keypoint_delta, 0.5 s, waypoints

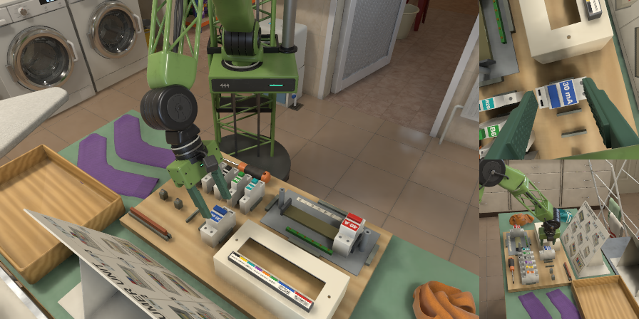R -65 596 526, 35 90 -27, -60 0 -80, 58. Base. Camera 720, -2 66 75, 100 3 0

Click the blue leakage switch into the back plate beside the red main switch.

R500541500500500501500500501 B500500500
